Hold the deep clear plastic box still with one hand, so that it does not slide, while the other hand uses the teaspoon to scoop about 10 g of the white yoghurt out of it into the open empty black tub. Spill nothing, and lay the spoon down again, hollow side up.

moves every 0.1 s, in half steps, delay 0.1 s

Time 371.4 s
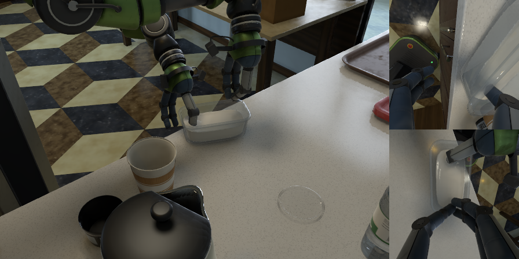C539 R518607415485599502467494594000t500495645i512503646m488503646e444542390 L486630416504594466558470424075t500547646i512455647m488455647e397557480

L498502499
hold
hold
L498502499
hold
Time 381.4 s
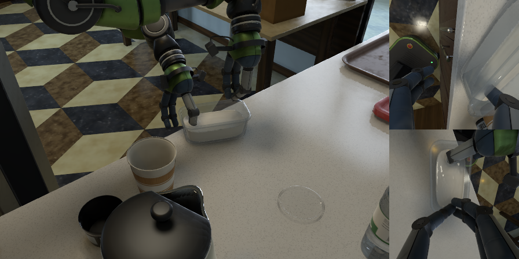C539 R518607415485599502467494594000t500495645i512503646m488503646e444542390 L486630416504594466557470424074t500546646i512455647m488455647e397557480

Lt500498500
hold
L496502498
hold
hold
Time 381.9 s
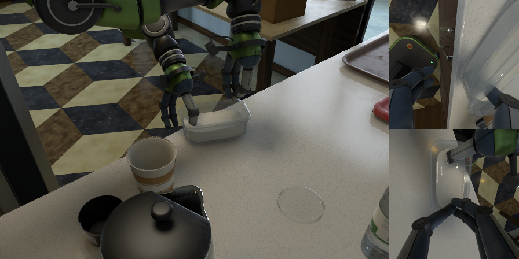C539 R518607415485599502467494594000t500495645i512503646m488503646e444542390 L486630416504594466558470424074t500546646i512455647m488455647e397557480

hold
hold
hold
hold
hold
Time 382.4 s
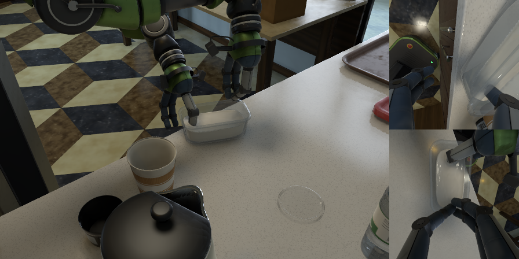C539 R518607415485599502467494594000t500495645i512503646m488503646e444542390 L486630416504594466558470424074t500546646i512455647m488455647e397557480

Lt500499500
hold
hold
hold
hold
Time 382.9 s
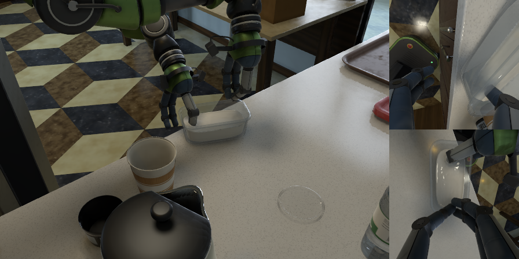C539 R518607415485599502467494594000t500495645i512503646m488503646e444542390 L486630416504594466558470424075t500547646i512455647m488455647e397557480

hold
hold
L498502499
Lt500498499
hold
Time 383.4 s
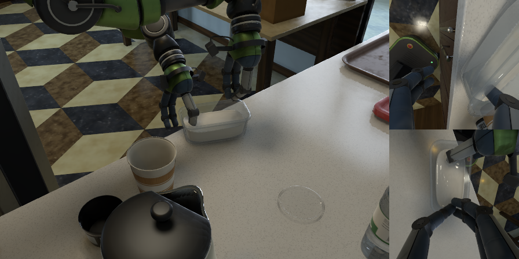C539 R518607415485599502467494594000t500495645i512503646m488503646e444542390 L486630416504594466558470424075t500547646i512455647m488455647e397557480

hold
Lt500498500
hold
L498502499t500498501
hold
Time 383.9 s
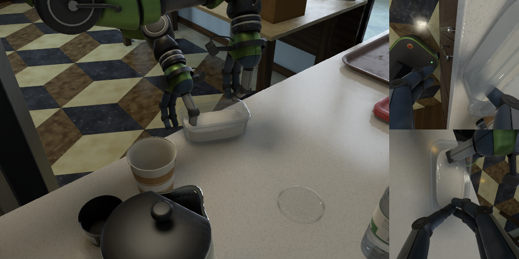C539 R518607415485599502467494594000t500495645i512503646m488503646e444542390 L486631416504594466558470424075t500547645i512455647m488455647e397557480

hold
Lt500498501
hold
hold
hold
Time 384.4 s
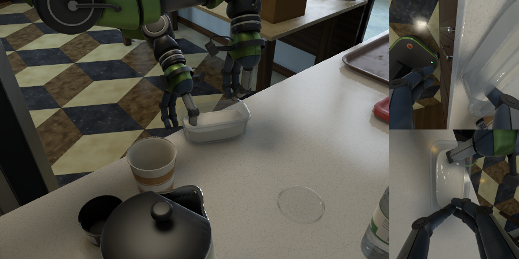C539 R518607415485599502467494594000t500495645i512503646m488503646e444542390 L486631416504594466558470424075t500547646i512455647m488455647e397557480

hold
hold
hold
hold
hold
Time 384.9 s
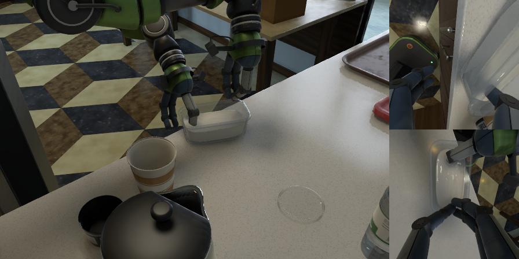C539 R518607415485599502467494594000t500495645i512503646m488503646e444542390 L486631416504594466558470424075t500547646i512455647m488455647e397557480

hold
hold
Lt500497500
hold
hold
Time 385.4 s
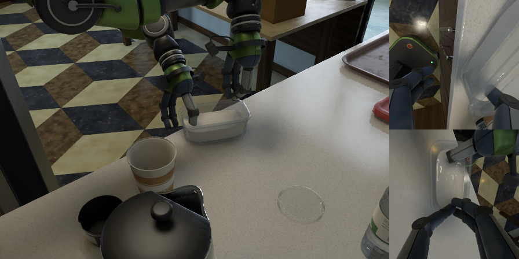C539 R518607415485599502467494594000t500495645i512503646m488503646e444542390 L486631416504594466558470424075t500547646i512455647m488455647e397557480

hold
L497502501t500498500
hold
hold
hold
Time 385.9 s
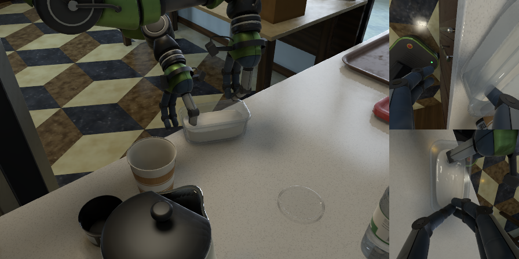C539 R518607415485599502467493594000t500495645i512503646m488503646e444542390 L486631416504594466558470424075t500547645i512455647m488455647e397557480

hold
hold
hold
hold
hold
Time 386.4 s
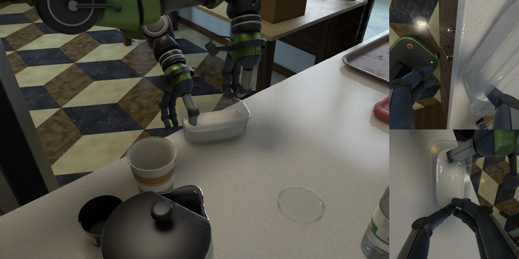C539 R518607415485599502467493594000t500495645i512503646m488503646e444542390 L486631416504594466557470424075t500547645i512455647m488455647e397557480

hold
hold
hold
hold
hold
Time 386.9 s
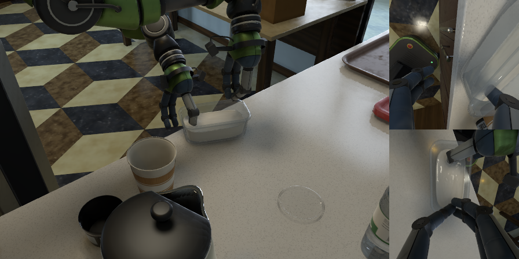C539 R518607415485599502467493594000t500495645i512503646m488503646e444542390 L486631416504594466557470424075t500547645i512455647m488455647e397557480

hold
hold
hold
Lt500497500
hold
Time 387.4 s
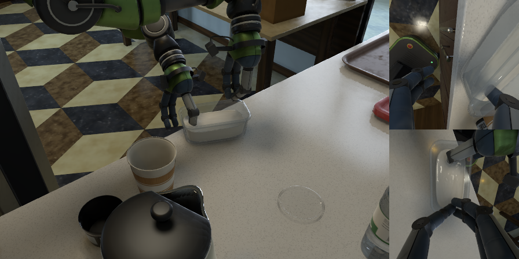C539 R518607415485599502467493594000t500495645i512503646m488503646e444542390 L486631416504594466557470424075t500547645i512455647m488455647e397557480

hold
hold
hold
L498492499
L496484500
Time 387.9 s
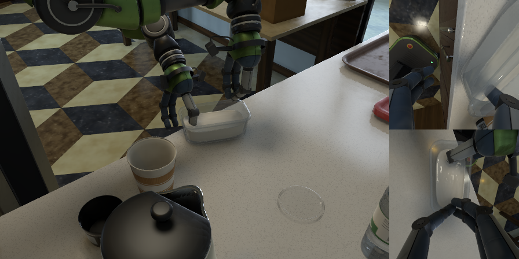C539 R518607415485599502467493594000t500495645i512503646m488503646e444542390 L486631416504594466558470424074t500546645i512455647m488455647e397557480

L494480499502500501500t500498501
L491482500t500500501
L489488499t500502500
L488498501
L493506501
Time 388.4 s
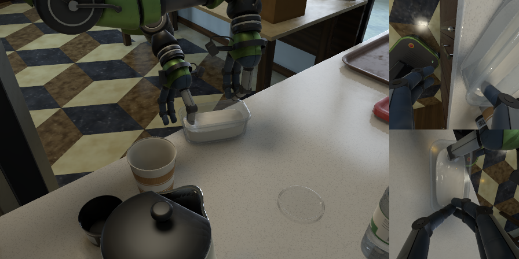C539 R518607415485599502467494594000t500495645i512503646m488503646e444542390 L485627417504594467558471424073t500545646i512455647m488455647e396557481

L496510500
L498508499
L498504499
hold
hold
